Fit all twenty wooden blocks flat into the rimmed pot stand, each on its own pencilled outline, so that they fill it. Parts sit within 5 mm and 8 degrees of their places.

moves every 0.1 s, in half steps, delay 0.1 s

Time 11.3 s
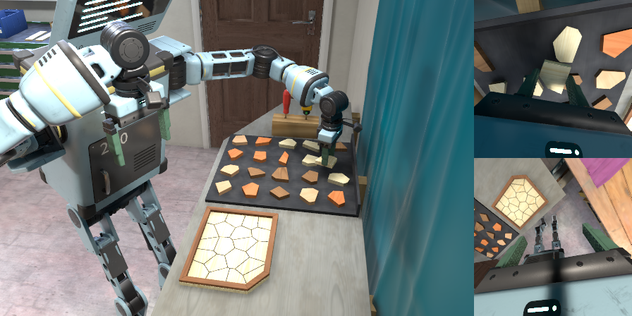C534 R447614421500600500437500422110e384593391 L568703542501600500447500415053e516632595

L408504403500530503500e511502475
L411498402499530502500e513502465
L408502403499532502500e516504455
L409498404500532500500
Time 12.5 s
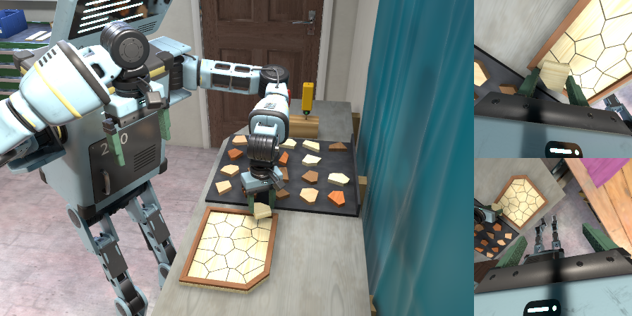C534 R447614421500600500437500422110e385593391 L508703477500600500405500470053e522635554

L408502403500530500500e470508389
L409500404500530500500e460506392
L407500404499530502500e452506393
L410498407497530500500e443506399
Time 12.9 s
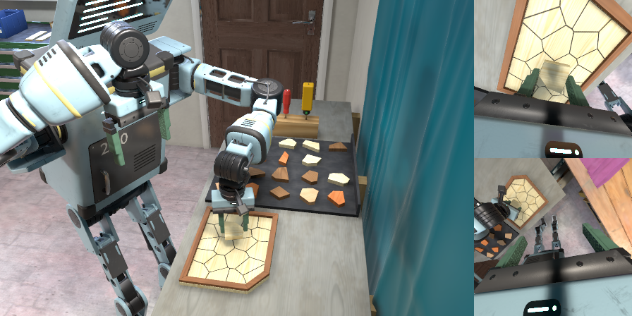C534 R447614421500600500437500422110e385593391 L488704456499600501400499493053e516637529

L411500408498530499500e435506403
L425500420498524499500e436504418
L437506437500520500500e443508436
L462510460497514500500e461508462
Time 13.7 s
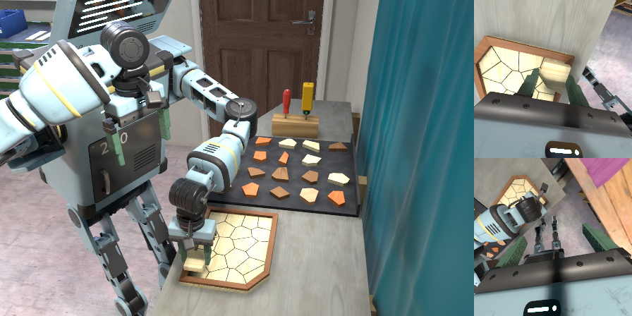C534 R447615421500600500437500422110e384592391 L466707433499600500402499518053e496640502

hold
L500502500
hold
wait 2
L502508504
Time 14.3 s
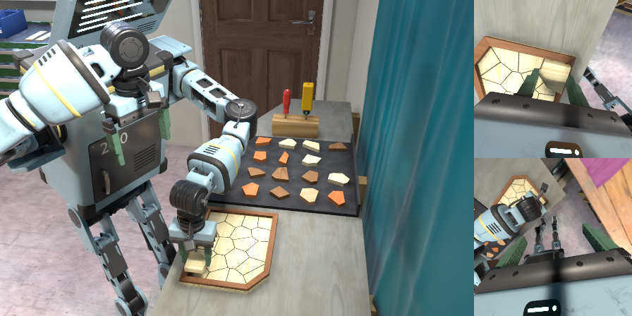C534 R447614421500600500437500422110e384592391 L466708433499600500402499518053e496641502

L504518508502498501500
L502518507
L502512501
L500510500
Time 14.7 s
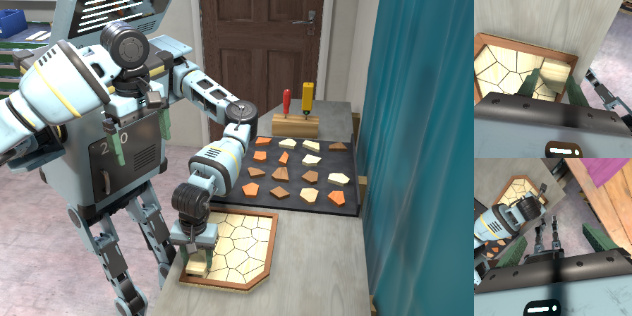C534 R447614421500600500437500422110e384592391 L467711434499600501401499517053e496642503

L500512500
L502508501
L503504502
L503508502
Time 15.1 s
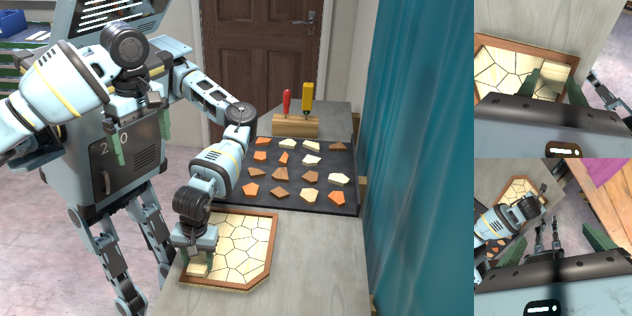C534 R447614421500600500437500422110e384592391 L467713434499600501401499517053e496644503

L499514502
L497514498
L497508498
L498504499
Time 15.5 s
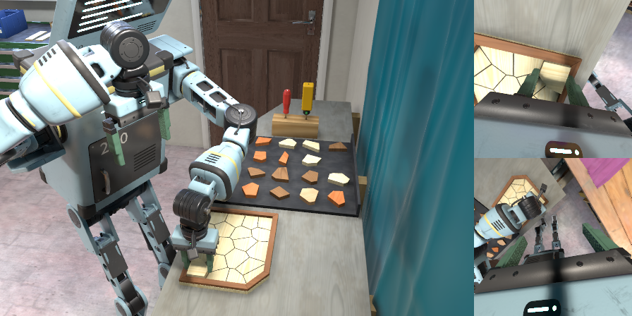C534 R447614421500600500437500422110e384592391 L467716434499600501401499517053e495645503

hold
hold
L500500500500500500510
L500500500500500500506
hold
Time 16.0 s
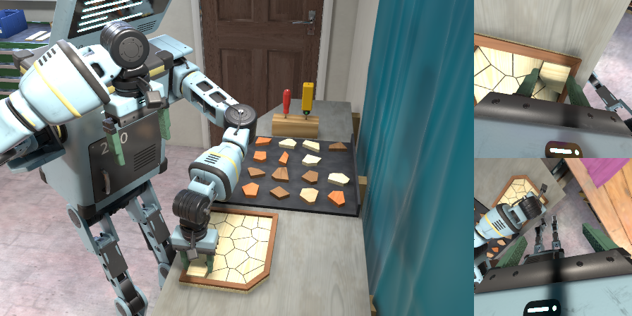C534 R447614421500600500437500422110e384592391 L467716434499600501401499517063e495645503

hold
L500488500
L500468500
L504456508500498500500
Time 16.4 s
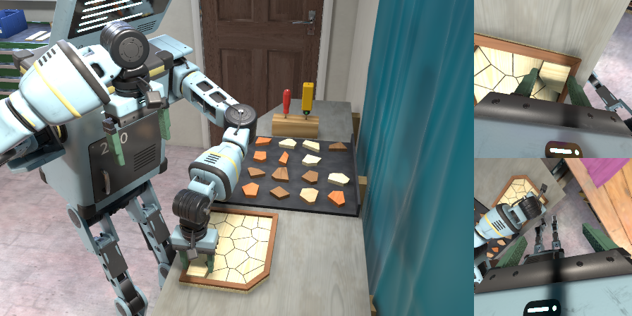C534 R447614421500600500437500422110e384592391 L467715434499600501401499517059e495645503

L509458522500492500500
L520470547500480500500e540478537
L532486578500470500500e558484563
L542498602502462501500e566494586
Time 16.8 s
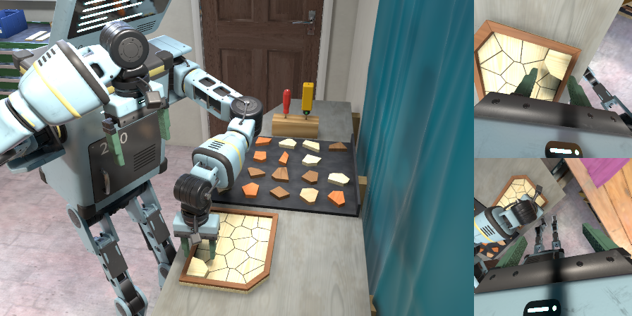C534 R447614421500600500437500422110e384592391 L469706439499600500400499509059e501640507

L548502617502458501500
L550500621500458500500
L549500623502458501500
L549500623502456501500e541494624
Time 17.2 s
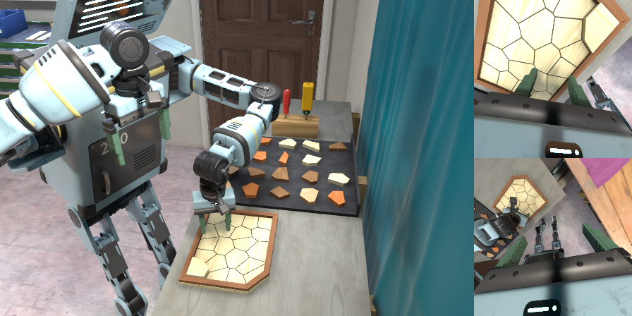C534 R447614421500600500437500422110e384592391 L479706464500600500402500479059e515639530

L549502623502456501500e530490628
L549502623502458501500
L548500624501458498500
L545502625501458498500
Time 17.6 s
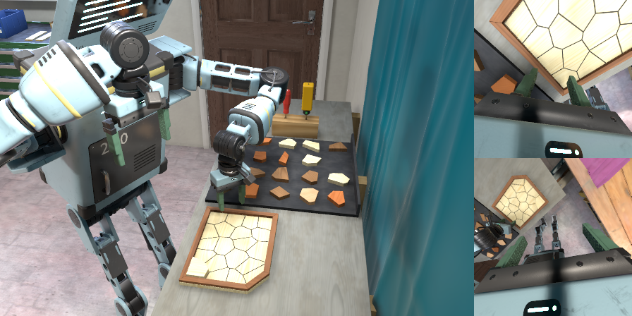C534 R447614421500600500437500422110e384593391 L489706491499600500414499448059e522638559

L543502624502458501500
L542500625502456501500e463480642
L541500627502456501500e447476640
L538500624500458500500e432478636
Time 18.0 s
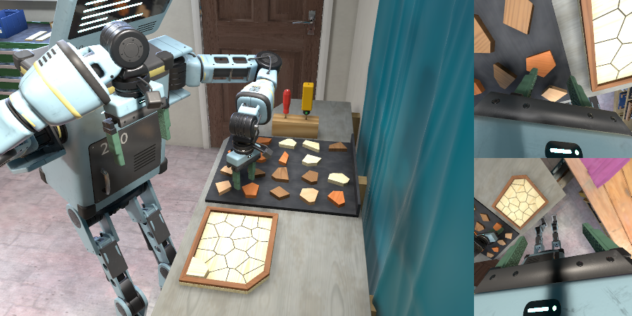C534 R447615421500600500437500422110e384593391 L499706519499600500436499423059e517635591

L535500628501458498500
L531500630503458500500
L529500630502458501500
L526504631500458500500
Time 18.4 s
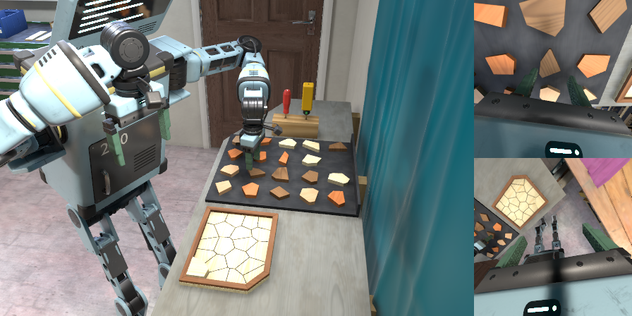C534 R447614421500600500437500422110e385593391 L506706547500600500464500407059e499630620

L524506629501458498500
L521512627501458498500e401476557
L519518630502458501500e408482544
L517520619502462501500e426488530
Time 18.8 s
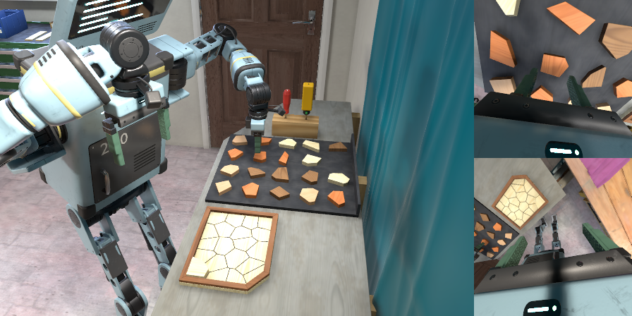C534 R447614421500600500437500422110e384593391 L511708576500600500496500400059e476624637

L513522604500466500500e440490521
L511514570501476498500e465494511
L506508539503488500500
L504502515500496500500
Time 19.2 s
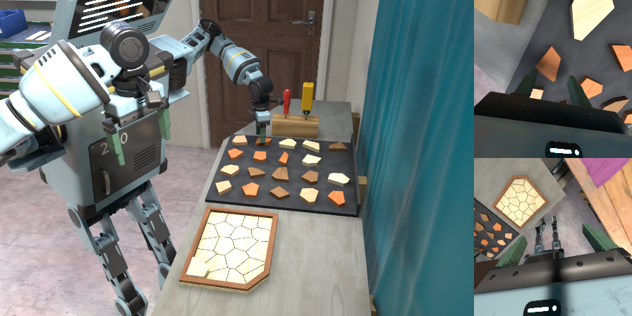C534 R447614421500600500437500422110e384593391 L514712598500600499521500402059e463622642

L501500506500498500500
hold
hold
L500510503
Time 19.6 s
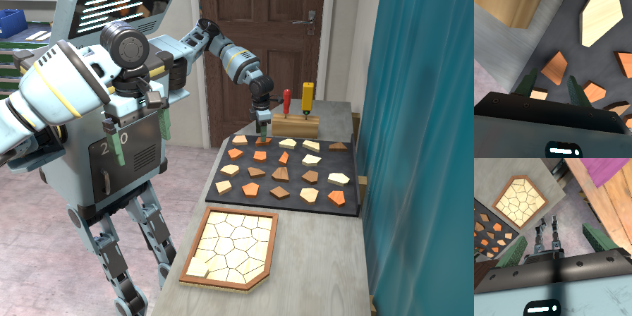C534 R447614421500600500437500422110e384593391 L514712600500600500523500403059e462621642

L500522507
L500522507501500498500
L500516503
L500508500
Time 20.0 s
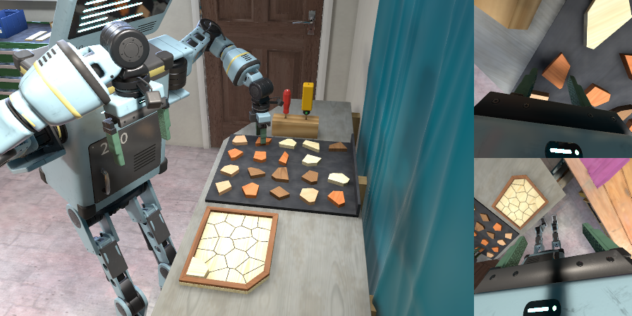C534 R447614421500600500437500422110e384593391 L514715601500600500523500403059e463622642

hold
hold
L500500500500500500483
hold
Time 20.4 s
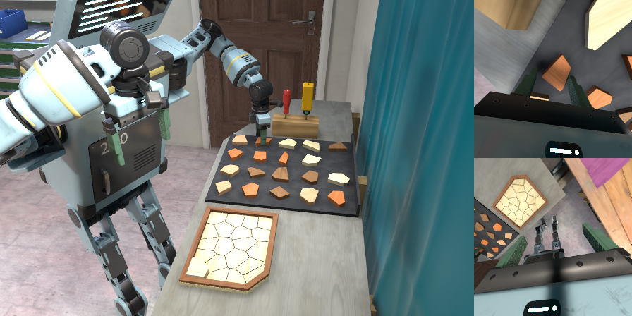C534 R447614421500600500437500422110e384593391 L514716601500600500523500403059e463622642

hold
hold
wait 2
L500478500
L500456497500502500500
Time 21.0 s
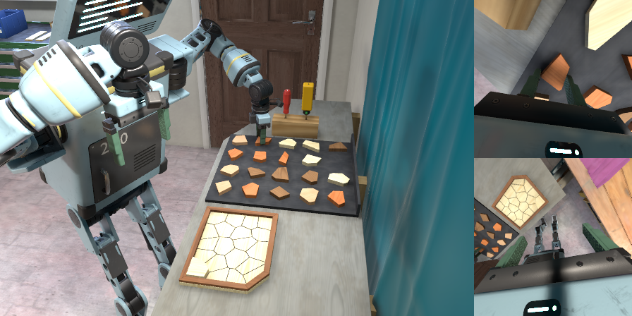C534 R447614421500600500437500422110e384593391 L514716601500600500523500403047e463622642

L496454485500510500500
L494460464500520500500e500502500
L491476431499536502500e528510493
L488492402499554502500e557512483
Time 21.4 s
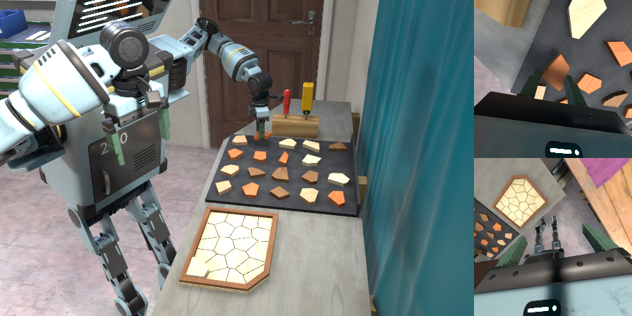C534 R447614421500600500437500422110e384592391 L513706595501600500512500401047e461620642

L484500379500562500500e585516468
L480500371500564500500e599520456
L478498367500566500500e607528442
L478500367500566500500
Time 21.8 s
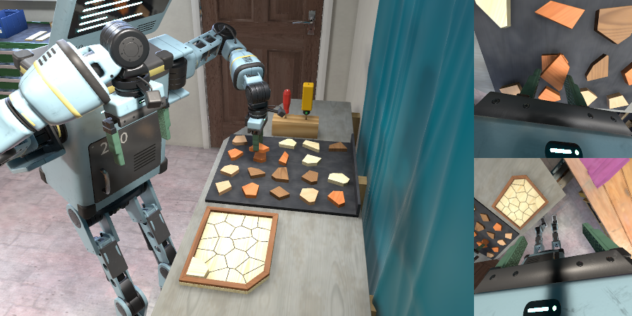C534 R447614421500600500437500422110e384592391 L510706569500600500465500406047e478624636

L478502367500566500500
L478498367500566500500
L474500369500566500500
L474500369499564502500e585522371
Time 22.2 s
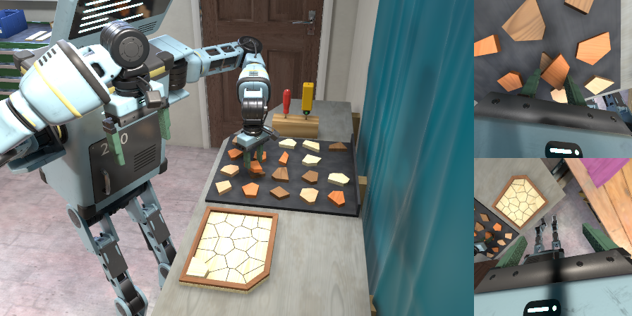C534 R447614421500600500437500422110e385593391 L505706540501600501423501436047e502631616

L474500369499564502500e571516363
L474498369498566499500e556514360
L473500371500566500500e541514356
L472500373500564500500e525510357
